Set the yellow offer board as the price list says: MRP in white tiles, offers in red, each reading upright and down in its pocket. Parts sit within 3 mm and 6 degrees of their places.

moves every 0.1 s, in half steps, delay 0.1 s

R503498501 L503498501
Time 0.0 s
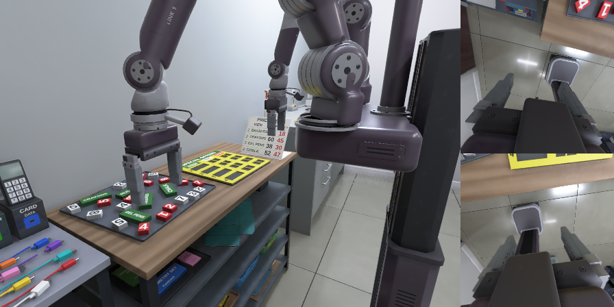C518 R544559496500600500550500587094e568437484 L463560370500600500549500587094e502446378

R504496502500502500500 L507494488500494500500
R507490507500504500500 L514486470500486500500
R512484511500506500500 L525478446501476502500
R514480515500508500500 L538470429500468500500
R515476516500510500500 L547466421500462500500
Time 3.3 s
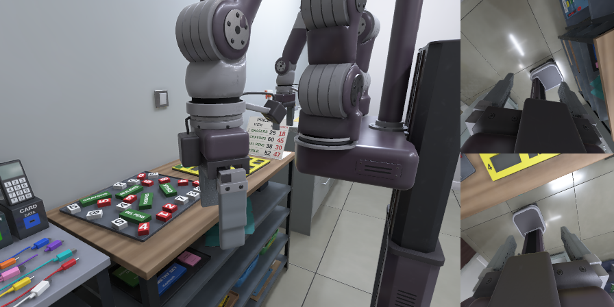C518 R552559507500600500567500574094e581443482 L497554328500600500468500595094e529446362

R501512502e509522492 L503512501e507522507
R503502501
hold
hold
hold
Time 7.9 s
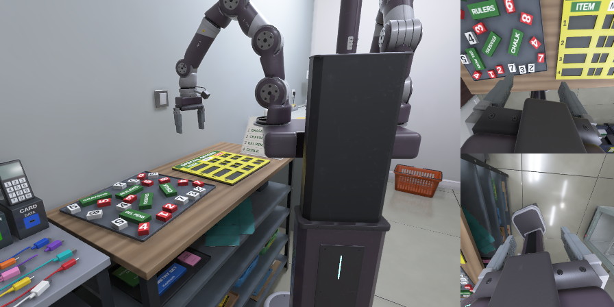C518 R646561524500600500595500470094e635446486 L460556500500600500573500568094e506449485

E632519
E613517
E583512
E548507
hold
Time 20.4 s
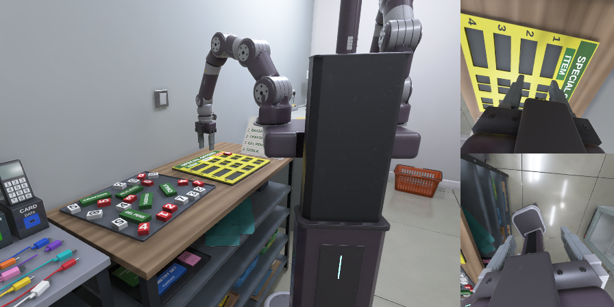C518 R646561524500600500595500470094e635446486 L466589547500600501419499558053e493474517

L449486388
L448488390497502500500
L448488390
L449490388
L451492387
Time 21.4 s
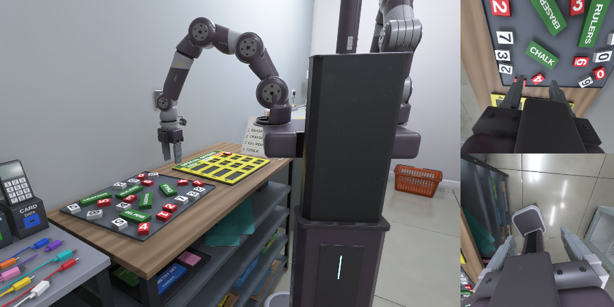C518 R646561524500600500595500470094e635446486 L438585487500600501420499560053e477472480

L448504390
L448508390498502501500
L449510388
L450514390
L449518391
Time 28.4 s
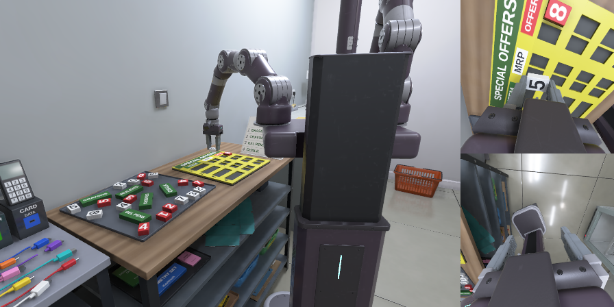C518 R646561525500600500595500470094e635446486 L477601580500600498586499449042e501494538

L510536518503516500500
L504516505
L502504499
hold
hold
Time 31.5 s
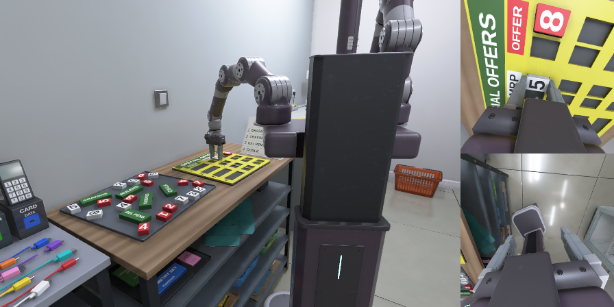C518 R646561524500600500595500470094e635446486 L478613582500600499582500443042e501505541

hold
hold
hold
L502498496500500500511
hold
hold
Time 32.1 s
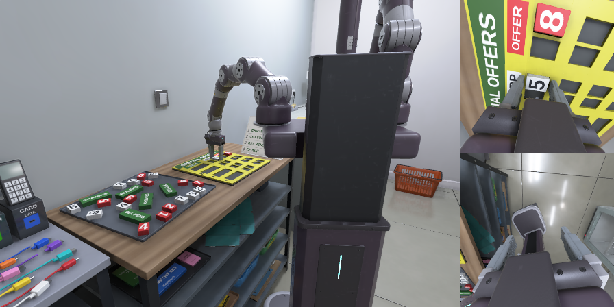C518 R646561524500600500595500470094e635446486 L478613582500600499582500443053e501505541

hold
L500474497501498502500
L497448490501496502500
L484438463502490499500
L470440434500484500500
L457450413500480500500
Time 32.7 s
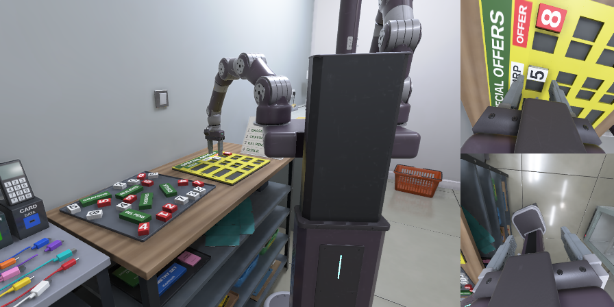C518 R646561525500600500595500470094e635446486 L476603577500600501585500448053e499492536

L450462401500480500500
L447474395497480500500
L447480392497478500500
L447484392498478501500
L447486392498480501500
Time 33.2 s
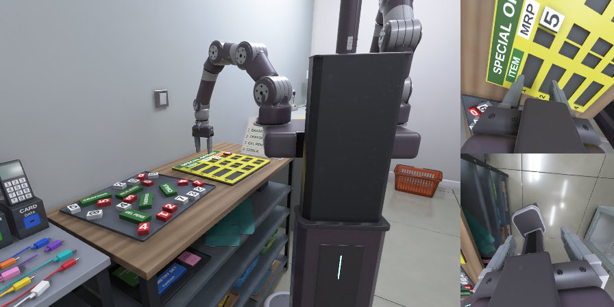C518 R646561524500600500595500470094e635446486 L462595550500600501594500465053e490481519

L447488392498480501500
L446490391497478500500
L446494391497478500500
L447496392498480501500
L449496391498480501500
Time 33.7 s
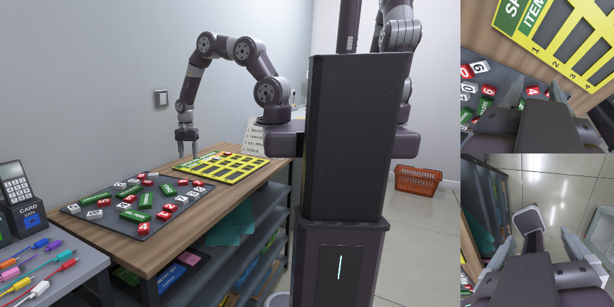C518 R646561524500600500595500470094e635446486 L448593521500600501599500484053e481477502

L448498390498478501500
L446500391498478501500
L447502392498478501500
L447504392498480501500
L447510392498480501500
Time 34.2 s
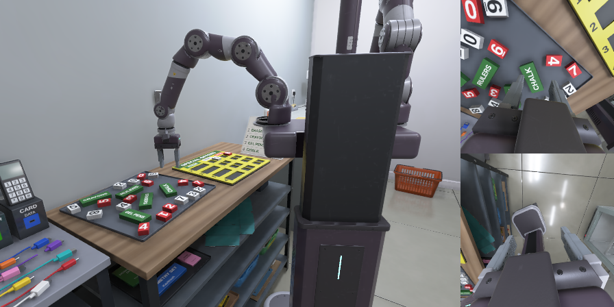C518 R646561524500600500595500470094e635446486 L434593492500600501600500504053e473480484

L449518394498478501500
L451526400498480501500
L462536422498484501500
L477542449498488501500
L489530475
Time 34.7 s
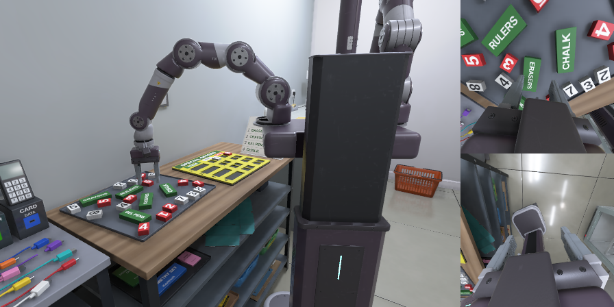C518 R646561524500600500595500470094e636446486 L422601468500600501598499521053e466491470

L495514491
hold
hold
hold
hold
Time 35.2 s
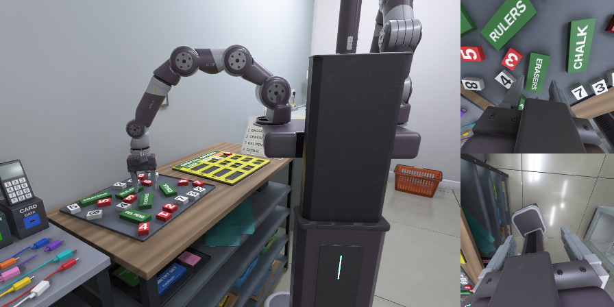C518 R646561524500600500595500470094e635446486 L420604466500600500597500523053e465493470

hold
hold
L503498503
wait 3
L500520500
L500540500
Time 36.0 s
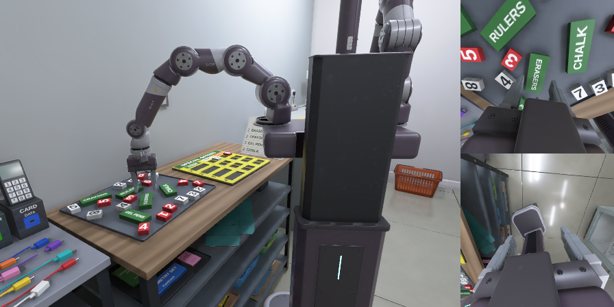C518 R646561524500600500595500470094e635446486 L420604466499600500597500523053e464495470

L502544499
L500534500
L503522500
L503508500
L503502500
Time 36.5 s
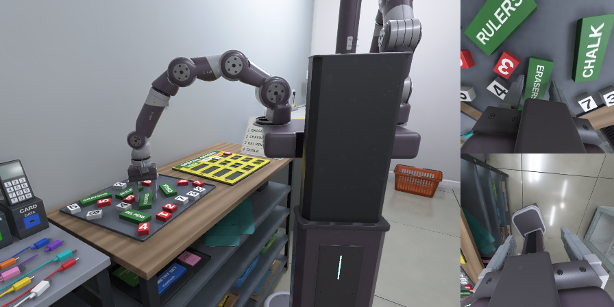C518 R646561524500600500595500470094e636446486 L420614466500600500597500523053e463501470

hold
hold
hold
L503498500500500500478
hold
hold
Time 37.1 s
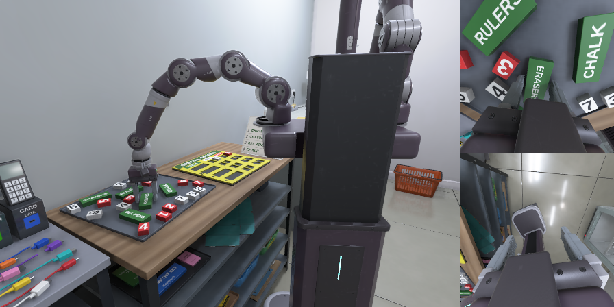C518 R646561524500600500595500470094e635446486 L420614466500600500597500523043e463502470

hold
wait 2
L503474500500498500500
L504448505499492498500
L512432524499470498500
L523428549500448500500
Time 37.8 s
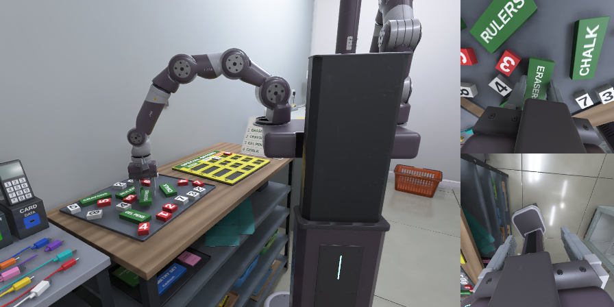C518 R646561524500600500595500470094e636446486 L421607467500600500596500528043e465494471

L535438575500434500500
L542456593500428497500
L545470601500428497500
L547478604502428499500
L550484605502426499500
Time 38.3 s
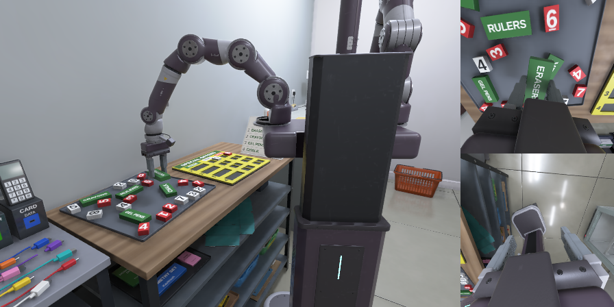C518 R646561524500600500595500470094e635446486 L430595489500600499561501579043e473481486

L550490605502426499500
L550494605502426499500
L550496605502426499500
L547500604503428500500
L547506604503428500500
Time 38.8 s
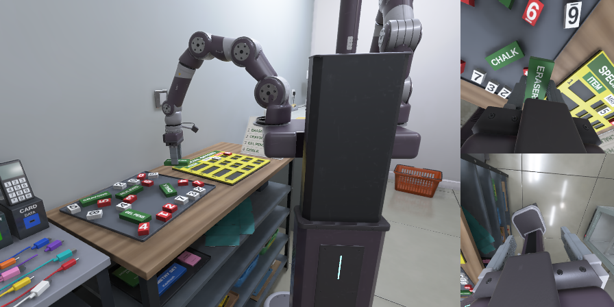C518 R646561524500600500595500470094e635446486 L443593518500600499496501600043e480479504

L550510605502426499500
L550514605502426499500
L547526602503426500500
L544536594501430502500
L533544569501446502500
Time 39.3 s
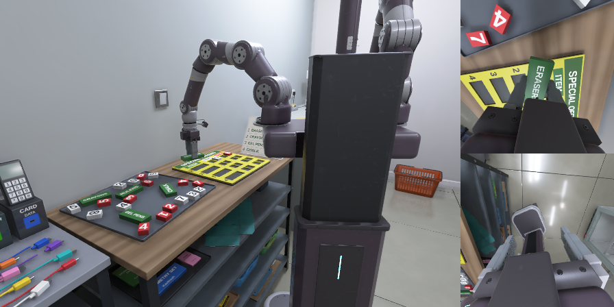C518 R646561524500600500595500470094e635446486 L455598546500600499433501574043e487486521

L522546541503464500500
L510532518503480500500
L504514505
hold
hold
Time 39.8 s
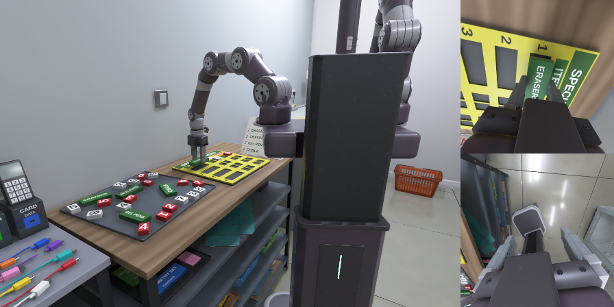C518 R646561524500600500595500470094e635446486 L458607554500600500418500557043e487493526

L503498497
hold
L502498499
hold
hold
hold
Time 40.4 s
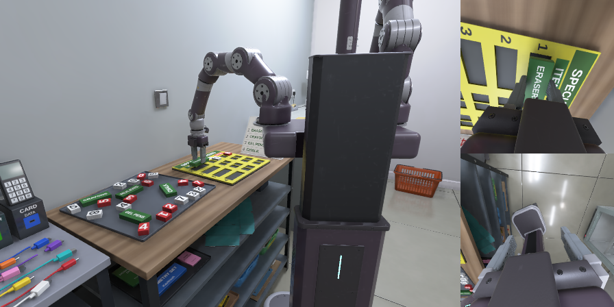C518 R646561524500600500595500470094e635446486 L458607554500600500418500557043e487493526

hold
hold
hold
hold
L502496496
hold
L502496496
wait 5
L502500499
L503502497
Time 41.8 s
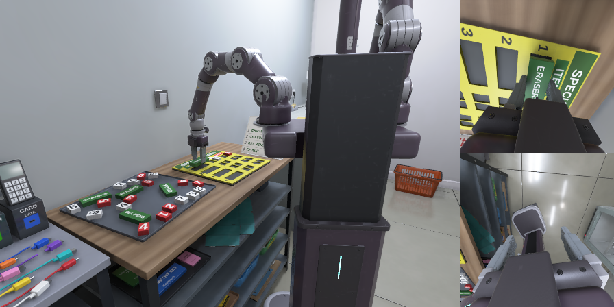C518 R646561524500600500595500470094e635446486 L458607554500600500418500557043e487493525

L503506497
L503508497
L502508499
L502508499
L502508499
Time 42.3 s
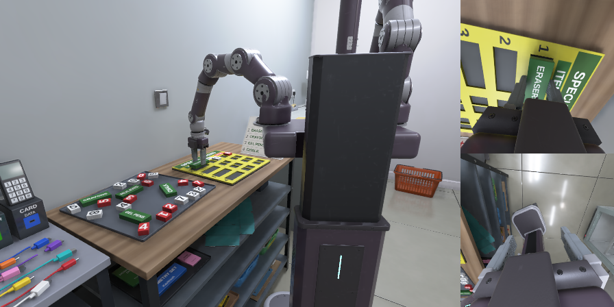C518 R646561524500600500595500470094e635446486 L459610554500600500418500557043e487495526

L500508497
L502508496
L503508497
L502508499
L502508499
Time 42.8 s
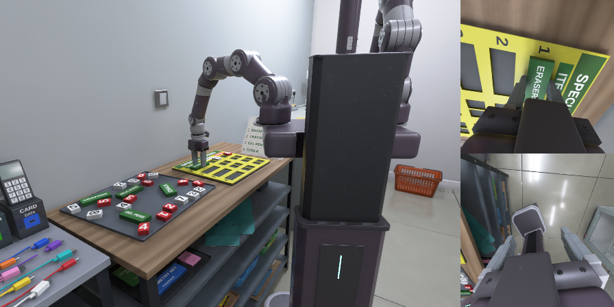C518 R646561524500600500595500470094e635446486 L458613554500600500418500557043e486498527

L503508497
L503496497
hold
hold
hold
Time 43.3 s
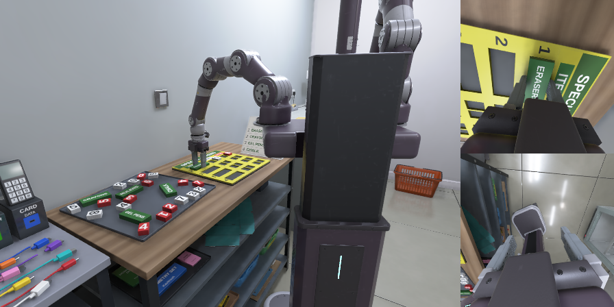C518 R646561524500600500595500470094e635446486 L459613554500600500418500557043e486498527

hold
hold
L502498499500500500510
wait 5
L500472494500504500500
L497446487500510500500
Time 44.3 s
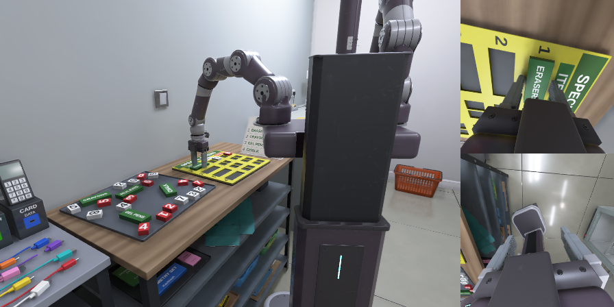C518 R646561524500600500595500470094e635446486 L459613554500600500418500557053e486496526

L489434459500520500500
L479438426500530500500
L467450402500536500500
L463464389500538500500
L461474383499540498500
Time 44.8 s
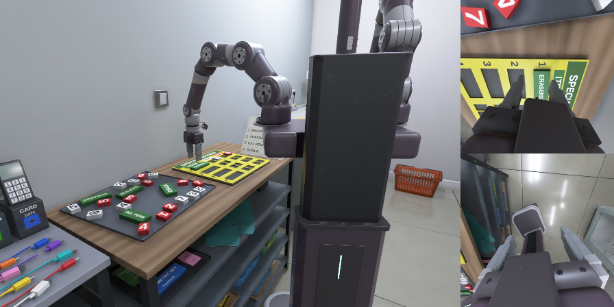C518 R646561524500600500595500470094e635446486 L453598537500600501435499576053e484482512

L460478382497540500500
L461484381498540501500
L461488381498540501500
L463490379497540500500
L461492381497540500500
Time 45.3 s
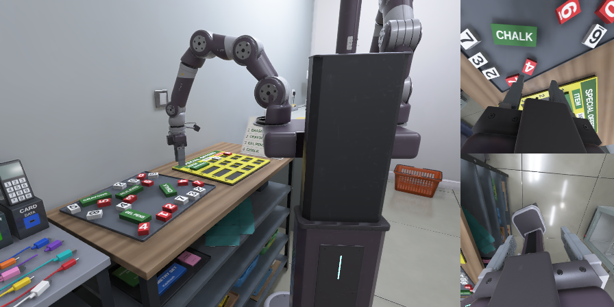C518 R646561524500600500595500470094e635446486 L442594505500600501467499594053e477477492

L458494380498540501500
L460496379498540501500
L463500379498540501500
L461502381498540501500
L461506381498540501500
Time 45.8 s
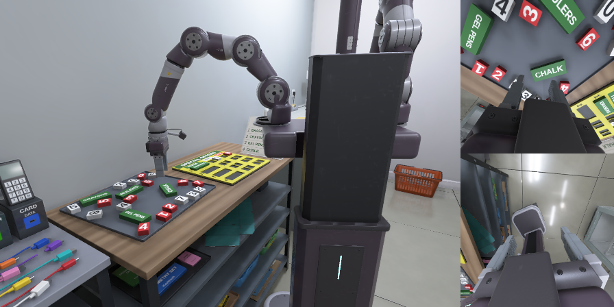C518 R646561524500600500595500470094e635446486 L432593473501600501504499600053e472480472

L461510381497540503500
L461518381497540503500
L462526388498538501500
L471536414497530500500
L483542443496520501500
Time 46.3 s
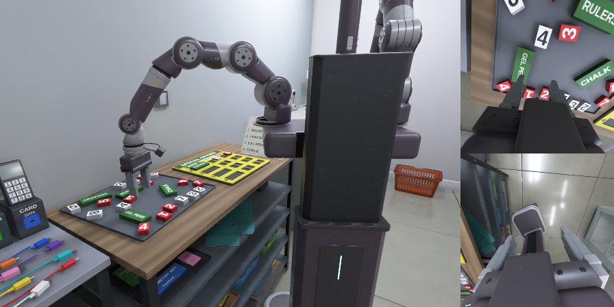C518 R646561524500600500595500470094e636446486 L421598442501600501539499592053e467493455

L492532472497510503500
L499516493
hold
hold
L500498500
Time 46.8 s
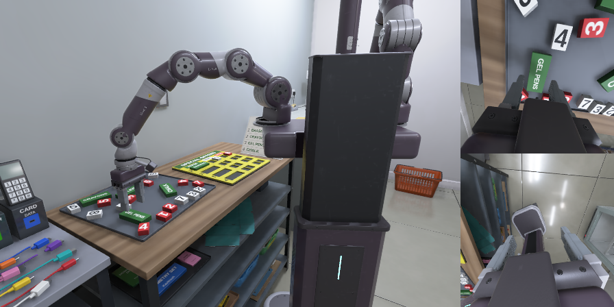C518 R646561524500600500595500470094e636446486 L420604437500600500546500589053e466497453

hold
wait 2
L503498503
hold
hold
L501498502
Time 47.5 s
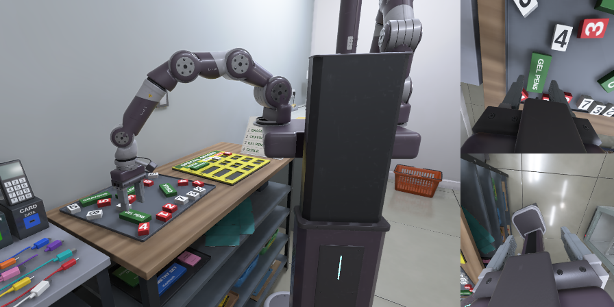C518 R646561524500600500595500470094e635446486 L420604437500600500545500589053e466497453

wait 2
L503518503
L503538503500502500500
L504542502
L503534500
L501522502
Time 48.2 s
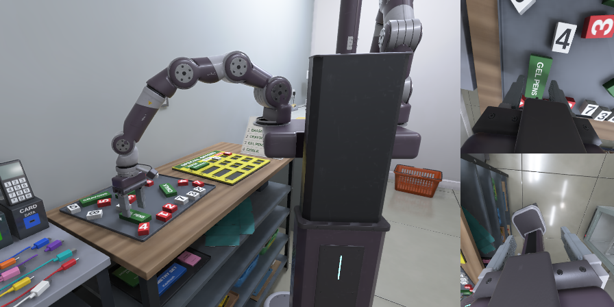C518 R646561524500600500595500470094e635446486 L420612437501600500546500589053e464504453

L501510502
hold
L503498500
hold
hold
L501498502500500500479
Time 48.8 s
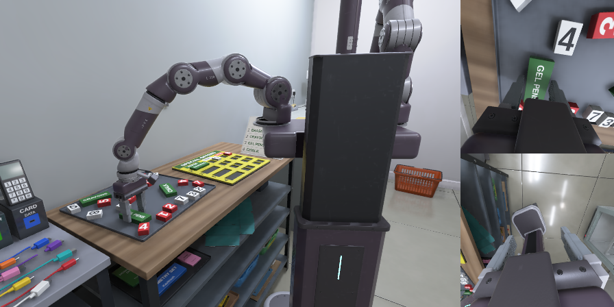C518 R646561524500600500595500470094e635446486 L420614437500600500546500589053e464506452

hold
hold
hold
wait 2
L503472500
L505446506501496502500
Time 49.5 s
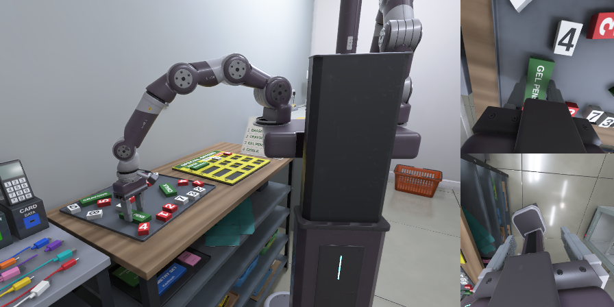C518 R646561524500600500595500470094e636446486 L420612437500600500546500589043e465504453

L521430527501482502500
L540428553500470500500
L555440577499462498500
L565458592502460499500
L570472598502460499500
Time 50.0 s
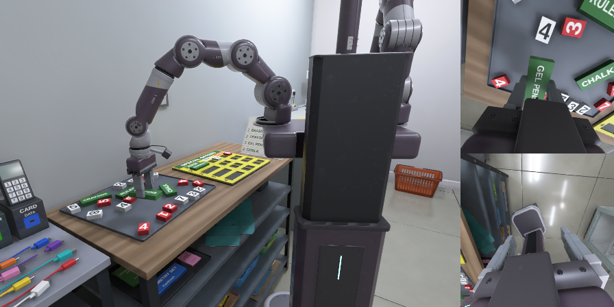C518 R646561524500600500595500470094e635446486 L430597453499600499521501598043e472484462

L573480598502460499500
L573484598502460499500
L573488598503458497500
L574492599503458497500
L574494599502460499500
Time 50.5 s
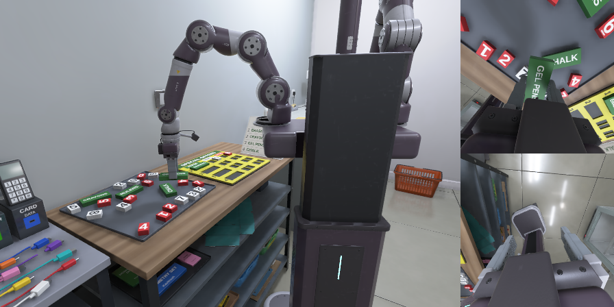C518 R646561524500600500595500470094e635446486 L449593480499600500482500598043e480473479

L574498599502460499500
L575500599502460499500
L575502599502460499500
L575506599502458499500
L573510598503458500500
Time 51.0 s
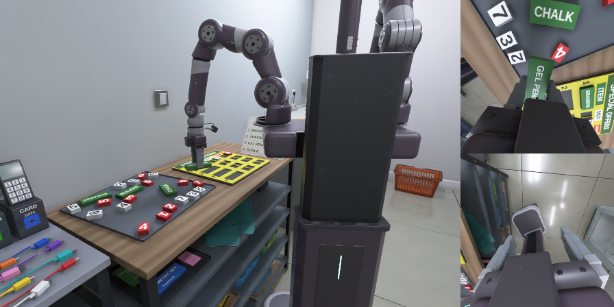C518 R646561524500600500595500470094e635446486 L469594507500600499447501585043e489471498

L573514598503460500500
L572524596502460499500
L567534590502460499500
L553544568502468499500
L534546542503480500500
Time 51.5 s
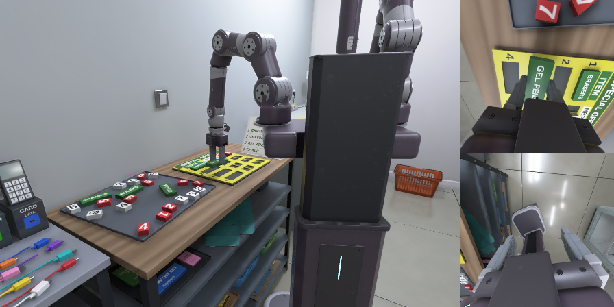C518 R646561524500600500595500470094e635446486 L486602531500600499420501561043e498478518

L517532520503490500500
L505514506
L503504500
hold
L502498499
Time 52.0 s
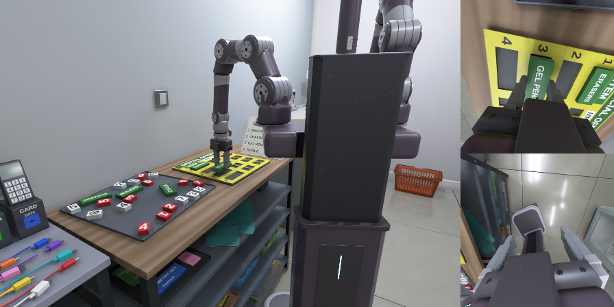C518 R646561524500600500595500470094e635446486 L488607534500600500418500557043e499482521

hold
hold
hold
L500498497
hold
L500498497
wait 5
L502500499
L504504502
L504506502
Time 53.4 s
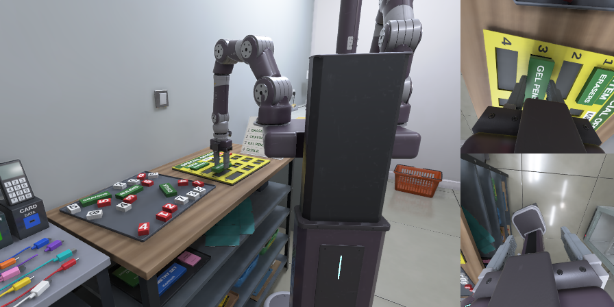C518 R646561524500600500595500470094e635446486 L488608534500600500418500557043e499483522

L503508500
L503508497
L502508499
L502508499
L502510499
